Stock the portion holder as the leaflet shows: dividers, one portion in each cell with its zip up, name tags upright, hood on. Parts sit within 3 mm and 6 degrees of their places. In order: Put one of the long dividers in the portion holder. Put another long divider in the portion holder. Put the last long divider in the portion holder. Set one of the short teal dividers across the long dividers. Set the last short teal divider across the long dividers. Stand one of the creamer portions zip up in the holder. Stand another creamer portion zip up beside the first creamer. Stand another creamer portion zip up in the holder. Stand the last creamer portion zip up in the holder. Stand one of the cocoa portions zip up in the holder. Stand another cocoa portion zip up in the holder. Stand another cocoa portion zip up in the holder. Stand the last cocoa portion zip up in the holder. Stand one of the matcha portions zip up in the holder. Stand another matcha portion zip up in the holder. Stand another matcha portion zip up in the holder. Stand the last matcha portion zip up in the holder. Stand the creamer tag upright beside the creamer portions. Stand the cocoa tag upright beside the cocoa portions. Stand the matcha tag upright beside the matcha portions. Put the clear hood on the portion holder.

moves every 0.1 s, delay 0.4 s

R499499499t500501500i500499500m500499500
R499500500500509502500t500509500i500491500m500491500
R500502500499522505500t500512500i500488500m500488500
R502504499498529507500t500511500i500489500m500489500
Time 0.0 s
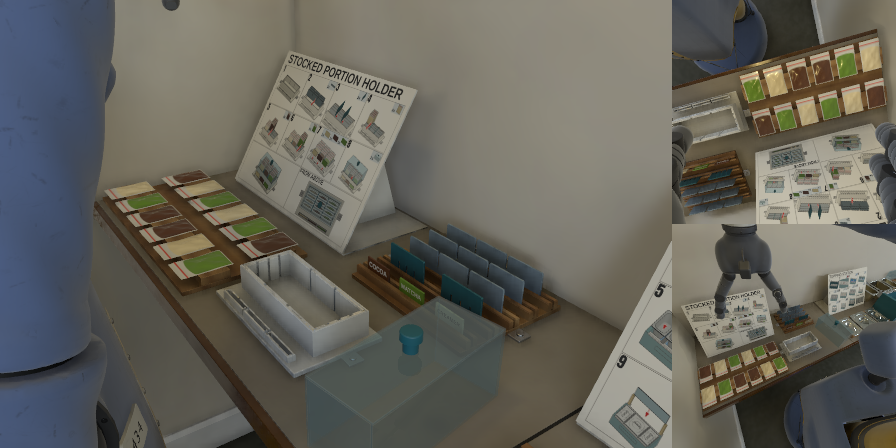C526 R438528495499600500475500597152t500408677i515590678m485590678e452479377

R505505499498532507500t500509499i500490499m500490499
R506504500498532507500t500507500i500489500m500489500
R506505501498532507500t500506500i500489500m500489500
R508506502498532507500t500506500i500489500m500489500
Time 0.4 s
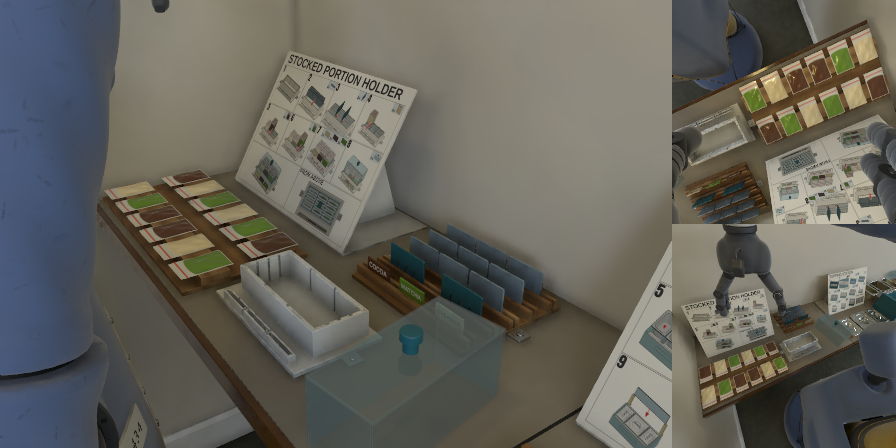C526 R439529495493600499502501600136t500420677i515578679m485578679e455478375

R510505501497532506500t500507500i500489500m500489500
R511506501496532505500t500507500i500489500m500489500
R512507501496532505500t500508500i500489500m500489500
R514508500496532505500t500508500i500489500m500489500
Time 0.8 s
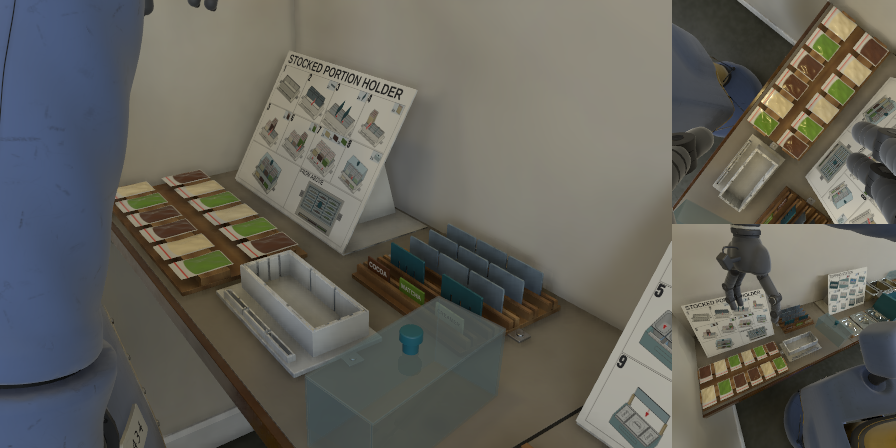C526 R442532496482598501549508587115t500428677i515566678m485566678e462478370

R515508500496532505500t500509500i500488500m500488500
R516509500495532505500t500509500i500488500m500488500
R517510499495531504500t500509500i500488500m500488500
R519512498495531504500t500509500i500488500m500488500
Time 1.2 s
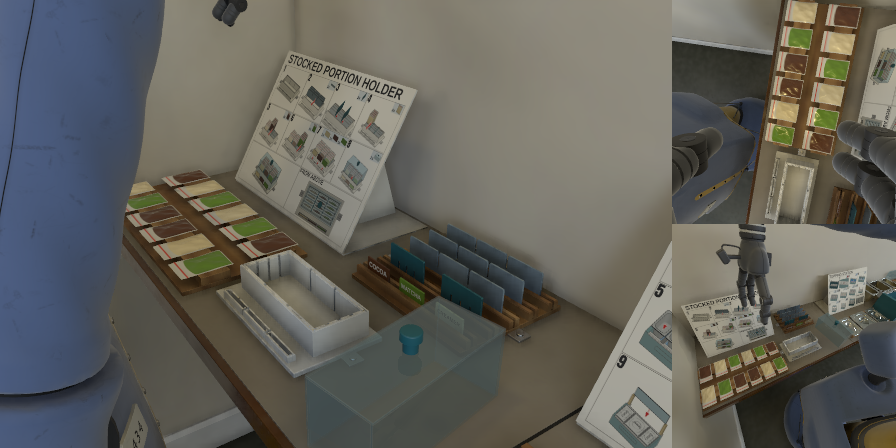C526 R448535497475597504583519553093t500437677i515553678m485553678e467478366

R519511497494532504500t500511500i500488500m500488500
R521512496494532503500t500511500i500487500m500487500
R522513495494531503500t500512500i500487500m500487500
R522514493493531503500t500512500i500487500m500487500
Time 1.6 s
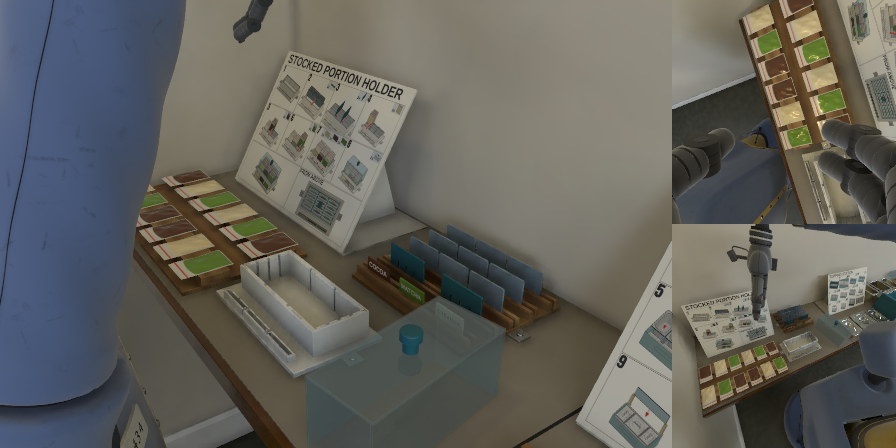C526 R456540496471595509596529507068t500448677i515539678m485539678e473478361

R524515492493531502500t500513500i500493500m500493500
R524515491493531502500t500513500i500494500m500494500
R524515489493531502500t500513500i500496500m500496500
R525517487492531501500i500499500m500499500
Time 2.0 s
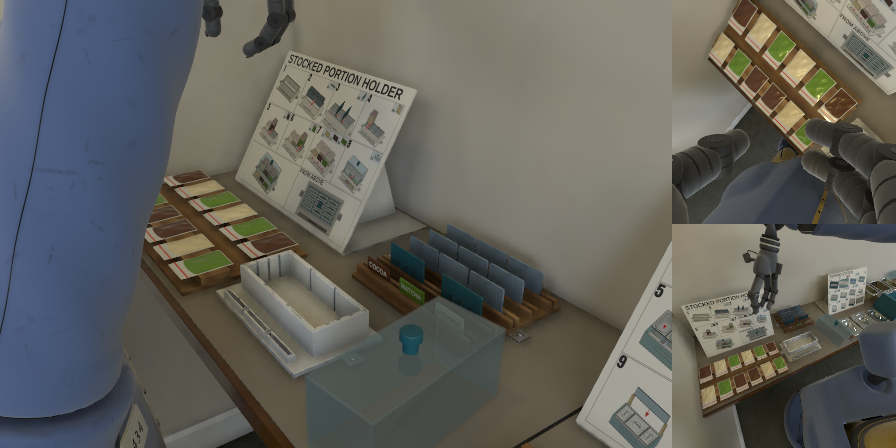C526 R466546494470595513585532459040t500462677i515524679m485524679e478478355

R525517486492531501500t500508497i500492497m500492497
R525517484492531500500t500505500i500499500m500499500
R526518483492531500500t500507497i500495498m500495498
R526518480492531500500t500512496i500492497m500492497
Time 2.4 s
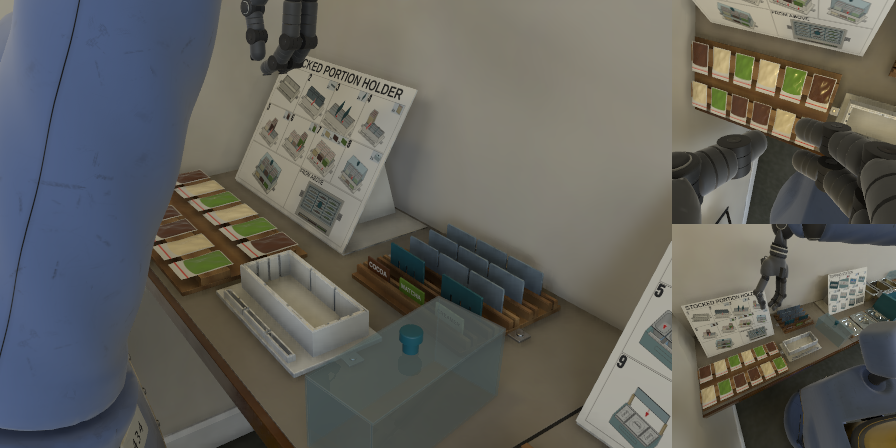C526 R478554490474595516555528421019t500477677i515518679m485518679e481478350

R526518478493530499500t500501500i500499500m500499500
R526519476492530499500t500497503i500504502m500504502
R525518475492530498500t500494503
R525518473492530498500
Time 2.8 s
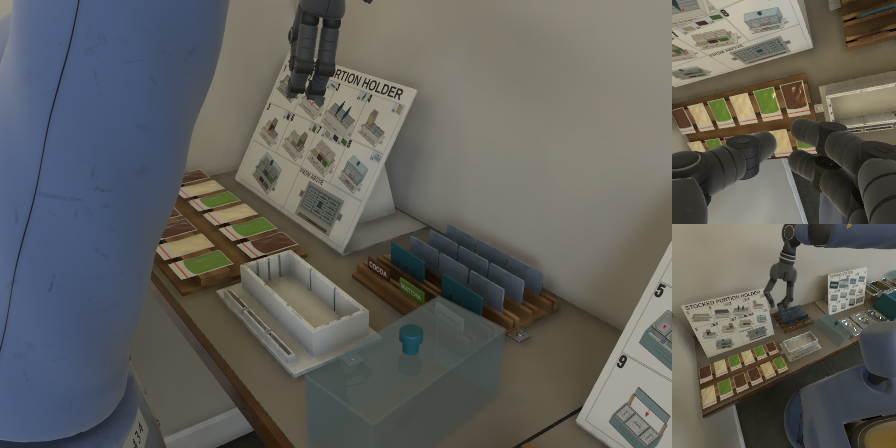C526 R490562482480597516512519402005t500485674i515513676m485513676e484478344

R524518470491530497500
R524517468491530497500e506502492
R523516467492530496500e517506491
R524516464492529496500e513505492
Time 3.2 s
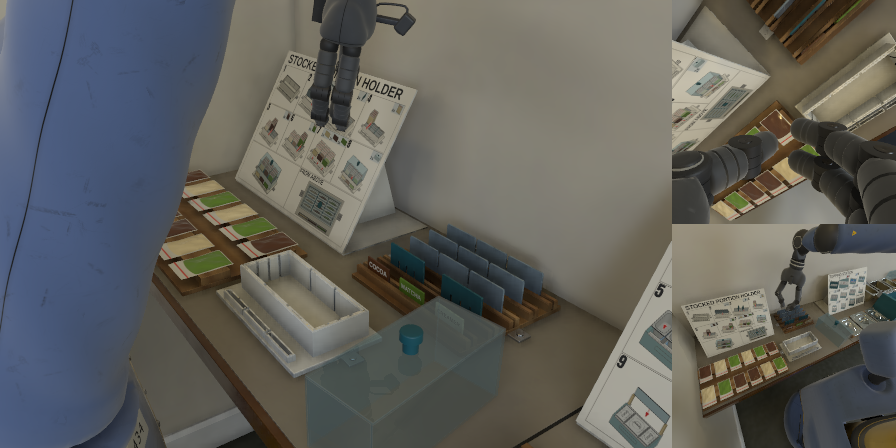C526 R502570470487598513467508406011t500483676i515516678m485516678e485478338

R525514462491529495500e510504493
R517509471493521496500e509504497
R507504488496509498500e504501502
Re498499505
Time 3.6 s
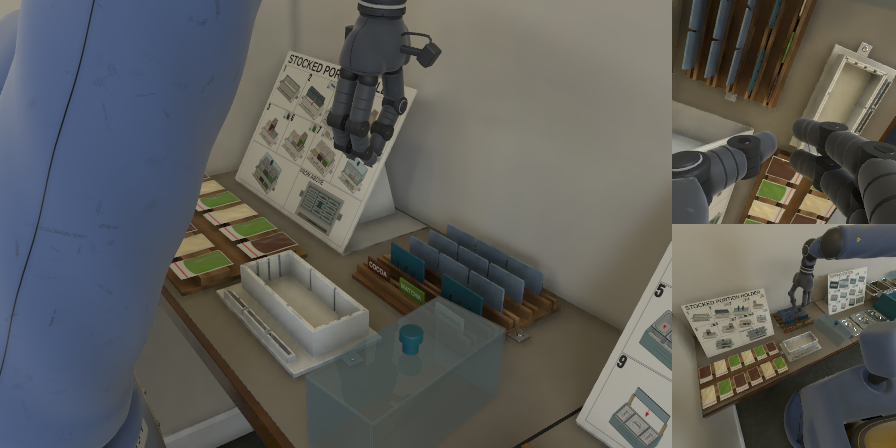C526 R514578455496600506429501430011t500482676i515516678m485516678e491480333

hold
hold
hold
hold
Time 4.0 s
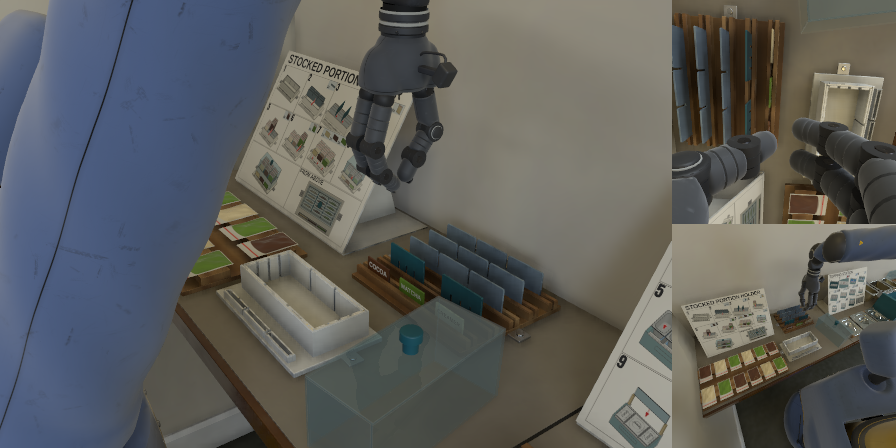C526 R519581447499600501416500445011t500482676i515516678m485516678e494481331

R498498501
hold
hold
hold
R511515506
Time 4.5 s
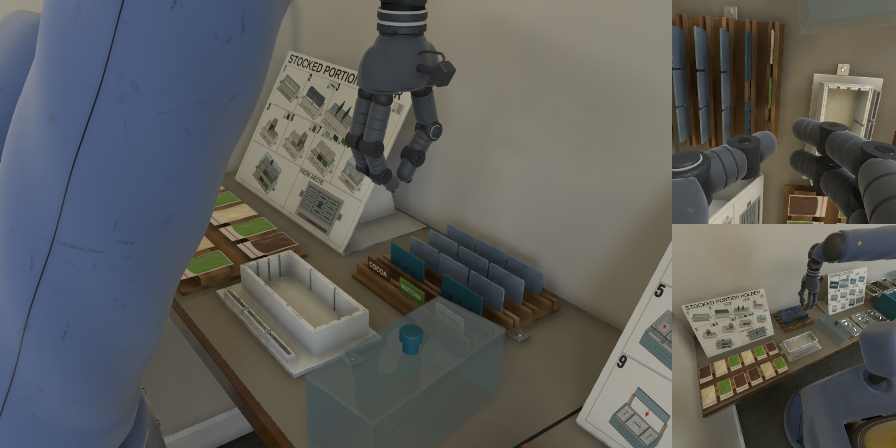C526 R519581447500600500417500445011t500482676i515516678m485516678e493481332

R524531512499500501500
R530538514
R529536514499501501500
R527535512
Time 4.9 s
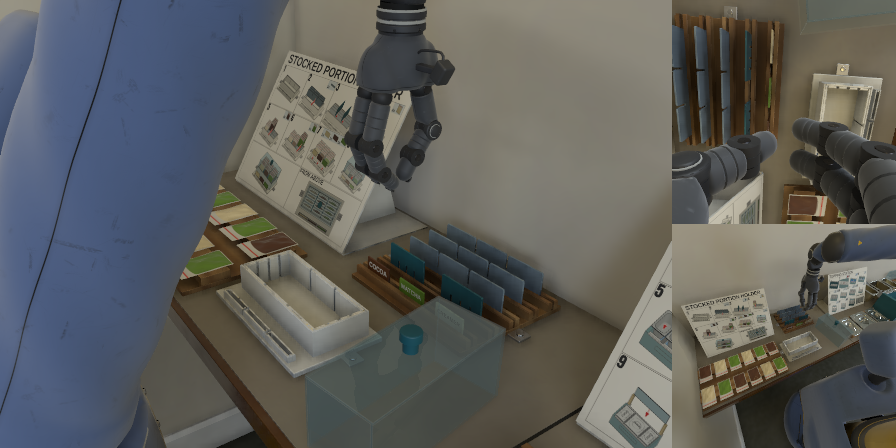C526 R521583448500600500417500445012t500482676i515516678m485516678e495481333

R528536513499501500500
R529535513499501501500e523518524
R526533512e521517522
R516520507e514511512
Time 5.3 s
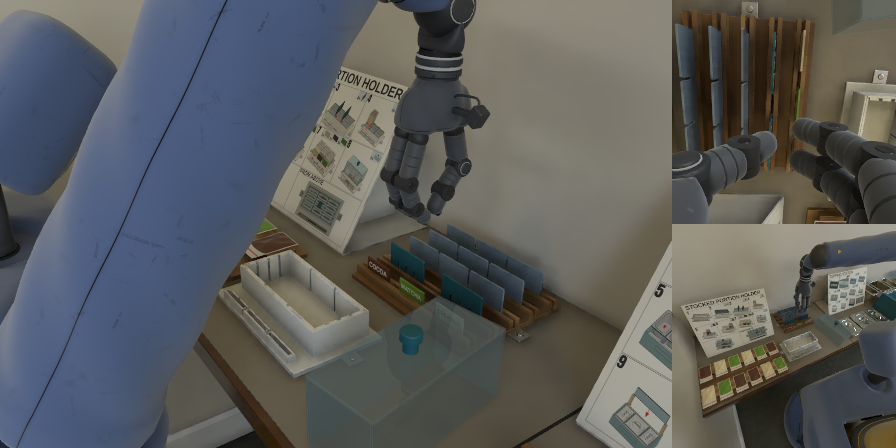C526 R534599453497600498416496445012t500482676i515516678m485516678e506488344

Re505504503
hold
R498498501
hold
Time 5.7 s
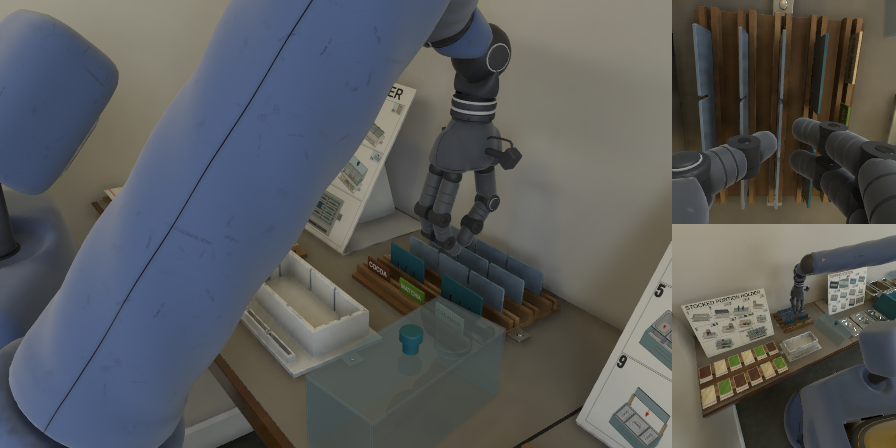C526 R545613458495600496416494446012t500482676i515516678m485516678e514495353

hold
R499499501
R499499501
hold
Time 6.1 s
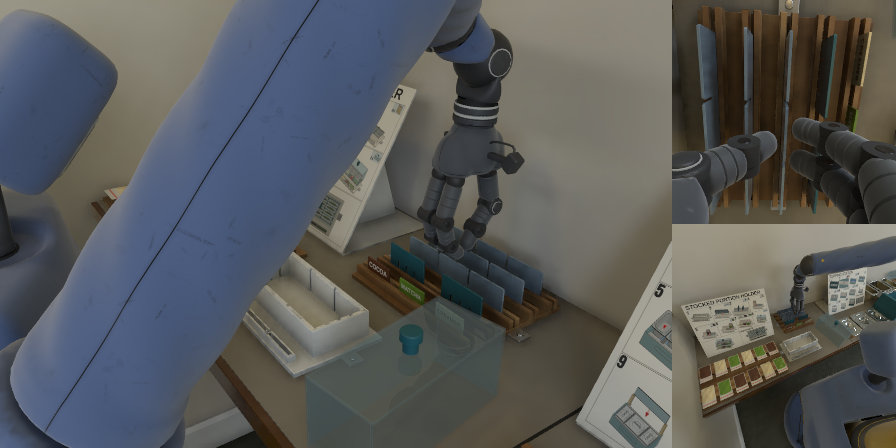C526 R545613458496600497416495446012t500482676i515516678m485516678e514495353

hold
R497509501
R495518502500499501500
R496519502
R498514501t500504500i500495500m500495500
R499509500t500505500
R499506500i500494500m500494500
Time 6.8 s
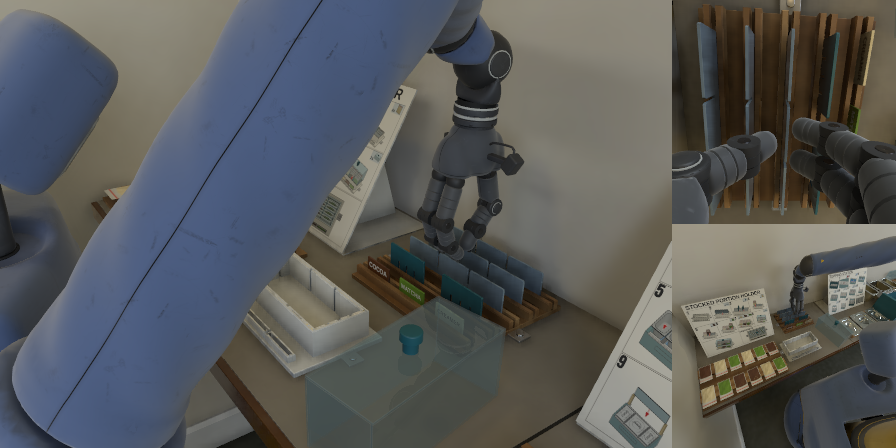C526 R544616458496600497416495446012t500482676i515516678m485516678e517497353

R499503501t500505500i500494500m500494500
Rt500505500i500495500m500495500
Rt500502499i500498499m500498499
Rt500507497i500494497m500494497
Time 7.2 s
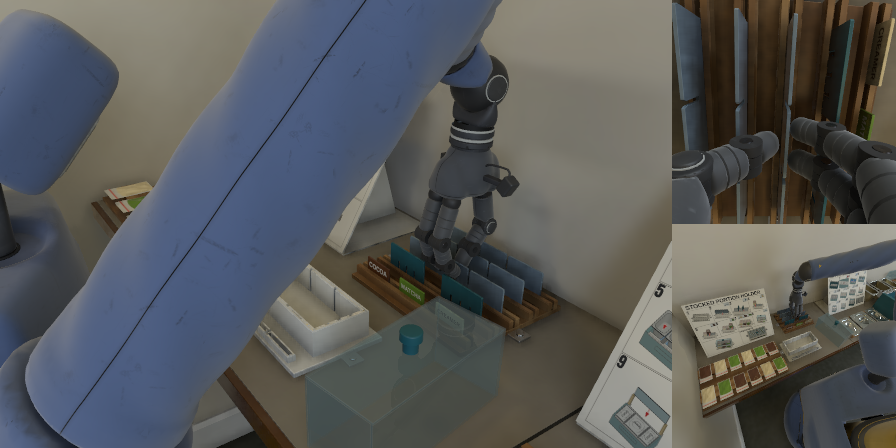C526 R544622458495600497416494445004t500486676i515513678m485513678e520499354

Rt500512494i500490495m500490495
R499493501t500514493i500489495m500489495
R499479501t500514493i500488495m500488495
R496468500
